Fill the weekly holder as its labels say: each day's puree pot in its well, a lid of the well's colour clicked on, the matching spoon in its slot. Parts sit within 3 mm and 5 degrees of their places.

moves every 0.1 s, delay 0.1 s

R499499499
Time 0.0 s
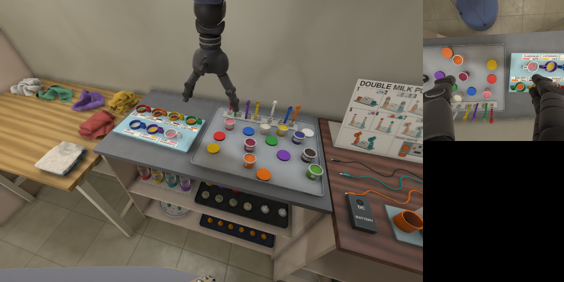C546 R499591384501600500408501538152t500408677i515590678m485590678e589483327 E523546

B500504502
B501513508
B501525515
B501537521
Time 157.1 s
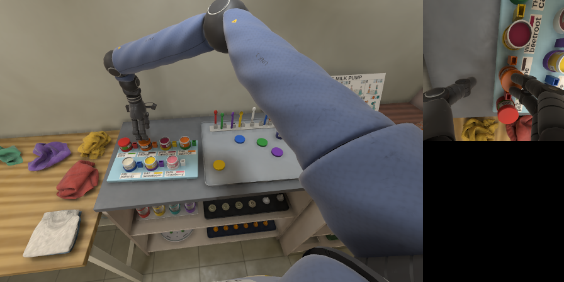C546 R416659418500600495507495400069t500453676i515545677m485545677e509533380 E485546

R503498497i500502503
R514490492i500502503m500504502
R528483486e534479507
R540482481i500500499m500499499
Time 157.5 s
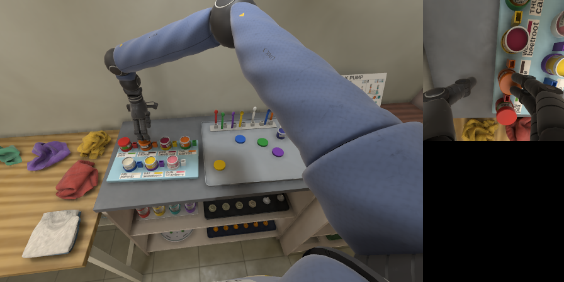C546 R421656415500600498507498400071t500453676i515547680m485548680e515530379 E485546

R547487478i500498498
R551495477m500498499
R550497478
R549498478e548494503
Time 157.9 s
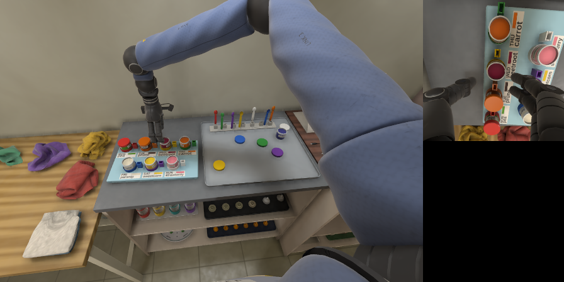C546 R441652407499600501507501400070t500453676i515545678m485546679e536523384 E485546

R550498478e548494501
R550499478e546495499
R551499478
R550500478
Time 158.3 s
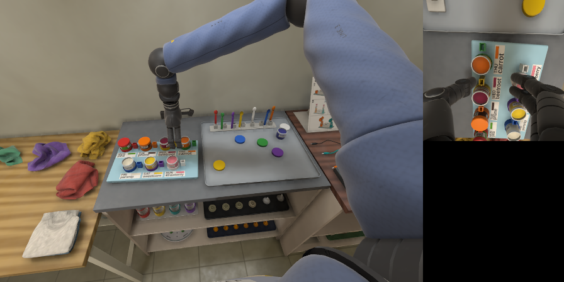C546 R463652398499600501507501400069t500453676i515545678m485546678e558519384 E485546

R550501478
R549504479e545502494
R549506478e545502492
R549508478e545506491
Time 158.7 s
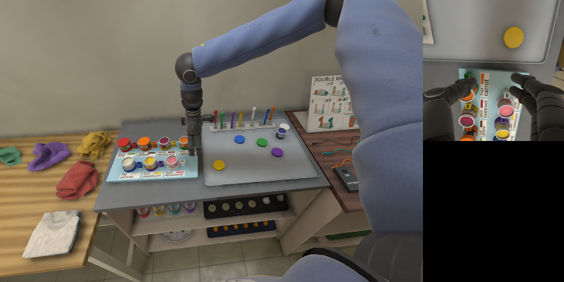C546 R485654389499600500507500400069t500453676i515545678m485546678e579519382 E485546

R547512479e544508490
R540516483
R532518486
R520519490
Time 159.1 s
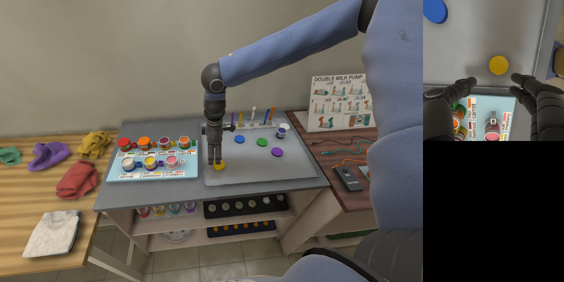C546 R504659381499600500507500400069t500453676i515545678m485546678e597521378 E485546

R512519493
R505514496
R502509498
R500504498
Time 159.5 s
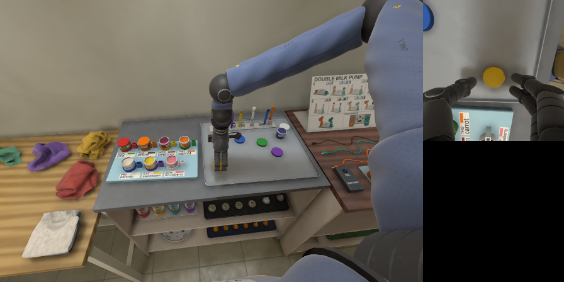C546 R509667379500600500507500400069t500453676i515545678m485546678e602527377 E485546

hold
hold
hold
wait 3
R500504500t500505500i500495500m500495500
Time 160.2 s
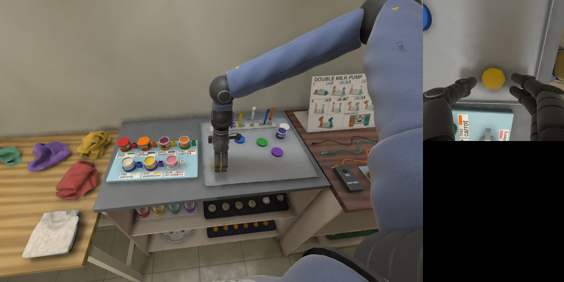C546 R509668379500600500507500400069t500453676i515545678m485546678e602528378 E485546

R500509500
R499512500t500505500i500495500m500495500e496507503
R499511499t500505500i500495500m500494500e498506502
R499506499t500505500i500495500m500494500
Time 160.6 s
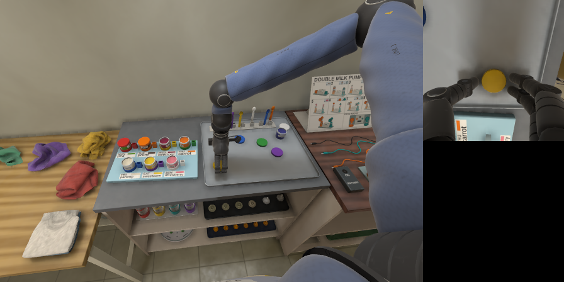C546 R509672379500600499507499400060t500458677i515541678m485541679e601530378 E485546

R500502498t500505500i500495500m500494500
R499499499t500505500i500494500m500494500
Rt500505500i500494500m500494500
Rt500499500i500494500m500499500
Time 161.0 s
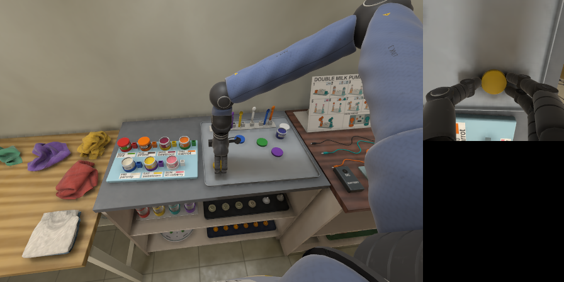C546 R509673379500600499507500400049t500464677i515535679m485535679e601531379 E485546

Rt500502499i500498499m500497499
Rt500503499i500499499
Rt500505499m500497499
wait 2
R500498499
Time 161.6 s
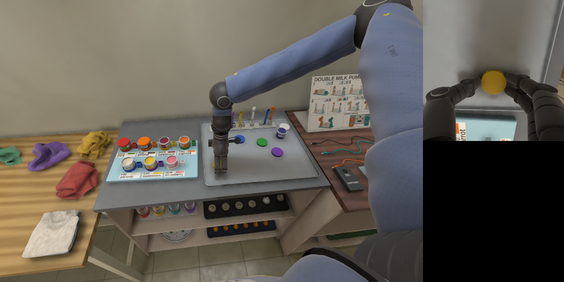C546 R509673379500600500507500400048t500463676i515534678m485535678e601531379 E485546

R499495499
R499487499
R498478499i500498500
R494468501i500498500
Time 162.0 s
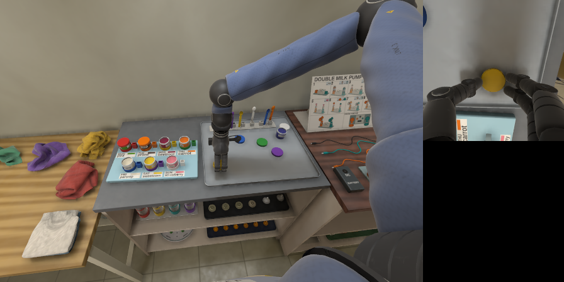C546 R509670379500600500507500400044t500466676i515533678m485533678e601529378 E485546

R488461503i500498500m500498500e495478497
R477460508t500503501i500495500m500496500e484475500
R465463513m500496500e473477503
R457472516t500504500i500495500m500496500
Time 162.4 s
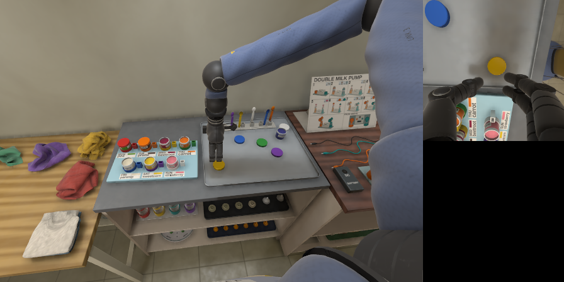C546 R501654382500600500507500400039t500468676i515530678m485530678e599520377 E485546

R452480519t500505500i500495500m500496500
R461489515t500505500i500496500m500496500
R482496506t500505500i500495500m500496500
Rt500505500i500496500m500496500
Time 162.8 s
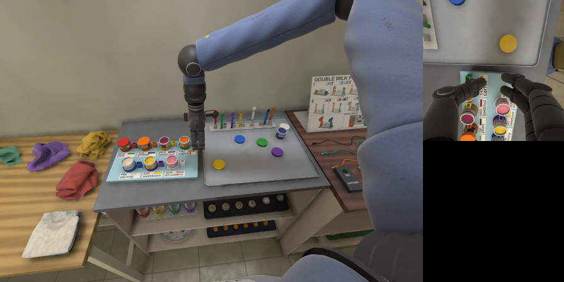C546 R485647389500600499507499400028t500474677i515524678m485525678e583515380 E485546

Rt500505500i500496500m500496500
R499498499500500500500t500505500i500496500m500496500
Rt500505500i500496500m500496500
R498499499t500505500i500496500m500496500
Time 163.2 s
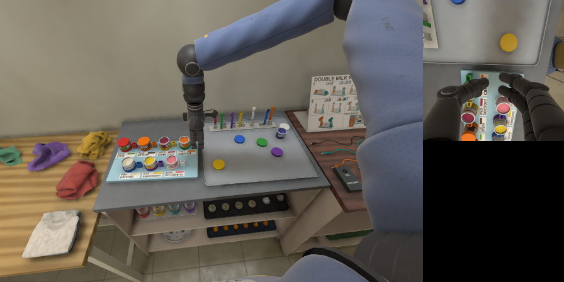C546 R485647389500600499507499400017t500480676i515520678m485520678e582515380 E485546

Rt500505500i500495500m500496500
Rt500505500m500496500
Rt500505500i500495500m500496500
Rt500505500i500495500m500496500
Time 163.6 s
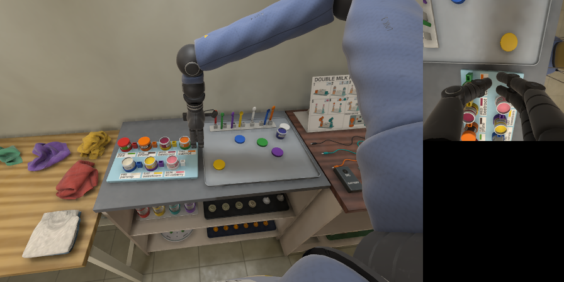C546 R485647389500600499507499400006t500486676i515515678m485516678e582515380 E485546

Rt500505500i500495500m500496500
Ri500495500m500496500
Ri500496500m500496500
Rm500496500
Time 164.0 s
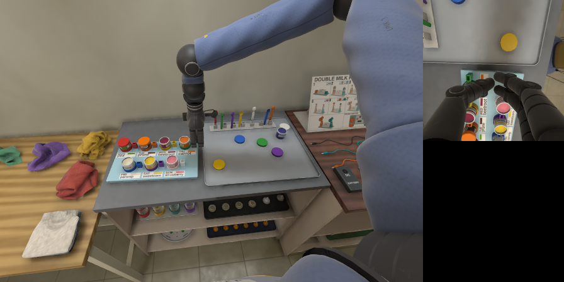C546 R485647389500600499507499400000t500492676i515509678m485511678e582515380 E485546

Ri500499500m500501500
Rt500503499i500498499m500499499
hold
Rm500499500
hold
R502499497t500499500i500501500m500501501
R510499494t500486502i500513502m500513502
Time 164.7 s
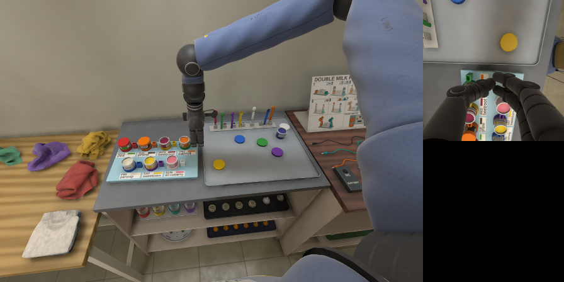C546 R485647389500600499507499400000t500493676i515507678m485509677e582515380 E485546

R521499490t500472501i500529501m500523501
R531499486t500469500i500533500m500527500
R537503484t500475499i500526499m500523499
R538513484t500484499i500515499m500517499e537508491
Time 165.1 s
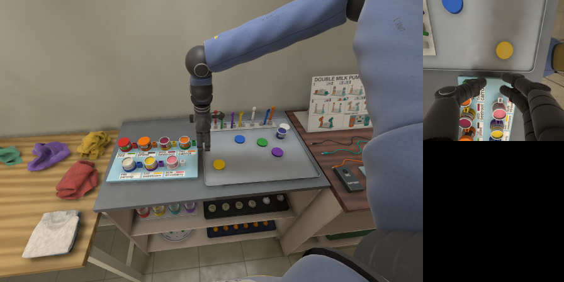C546 R494647386500600500507499400038t500469678i515531679m485529679e591515378 E485546

R533523486
R522530490
R511532494
R504528497
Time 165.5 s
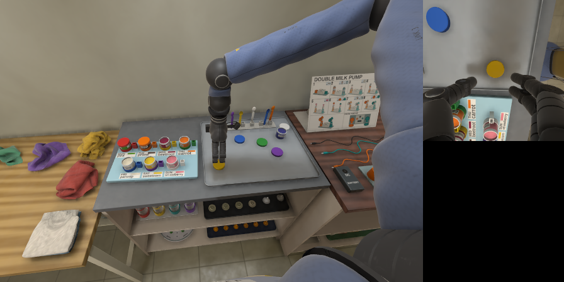C546 R507656381500600499507499400069t500453677i515545678m485545678e602521376 E485546

R502521497e500514503
R500513498
R500507498
hold
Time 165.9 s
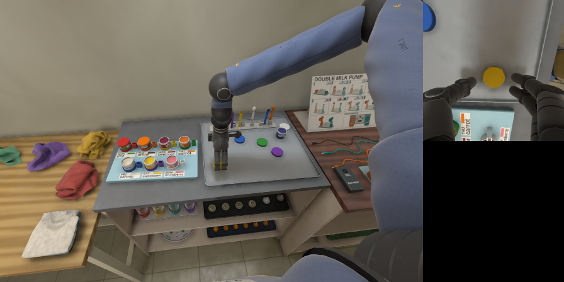C546 R509666380500600499507499400070t500453677i515546678m485546678e602527377 E485546

hold
R499499499
hold
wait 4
R500504499t500505500i500495500m500495500
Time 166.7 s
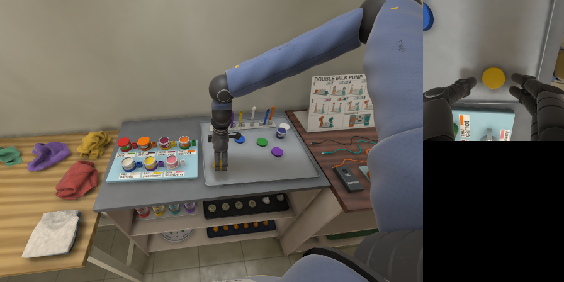C546 R509667380500600499507499400070t500453677i515546678m485546678e602528378 E485546

R500509499
R500511499t500505500i500495500m500495500
R499510499t500505500i500495500m500495500
R499507498t500505500i500495500m500495500
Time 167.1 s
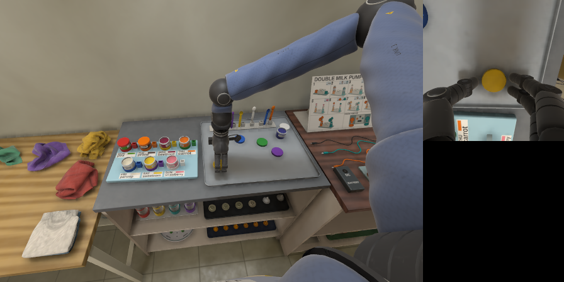C546 R509672380500600499507499400060t500458677i515541678m485541678e602530378 E485546

R499503498t500505500i500495500m500495500
Rt500505500i500495500m500495500
Rt500505500i500495500m500495500
Rt500501500i500495500m500499500
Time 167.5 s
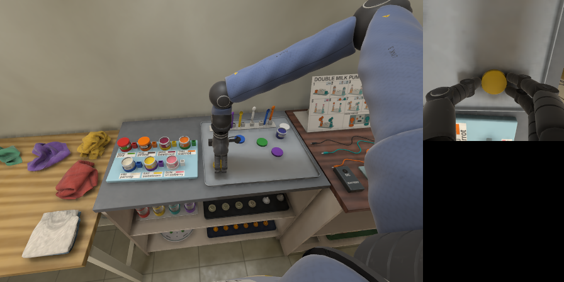C546 R509673380500600499507499400050t500463677i515536678m485536678e601532379 E485546

Ri500499500
Rt500504499i500498499m500497499
Rt500505499i500497499m500496499
Rt500505499
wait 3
R499498499
hold
hold
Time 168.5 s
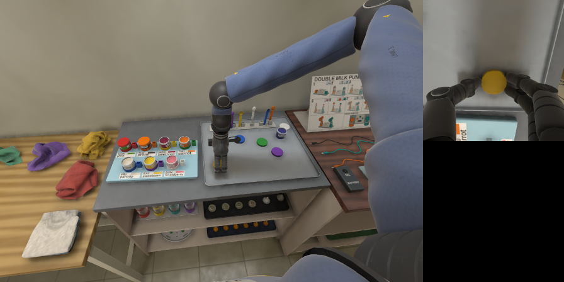C546 R509673380500600499507499400048t500464677i515535678m485535678e601532379 E485546

R499498499
R499497499
R500495499
R500495499
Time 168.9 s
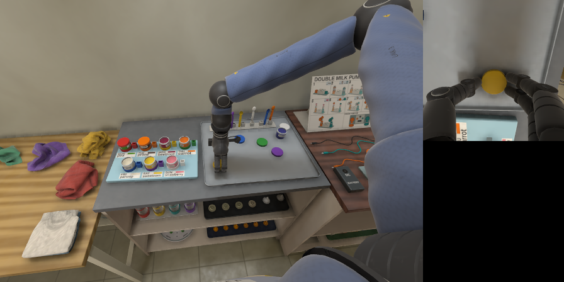C546 R509673380500600499507499400048t500464677i515535678m485535678e601531379 E485546

R499496499
hold
hold
hold
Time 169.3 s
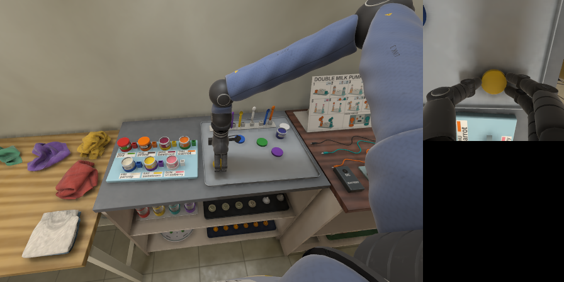C546 R509672380500600499507499400048t500464677i515535678m485535678e602531379 E485546

R500489499
R499478499e505487496
R494467501e501479496
R487461503e497478497
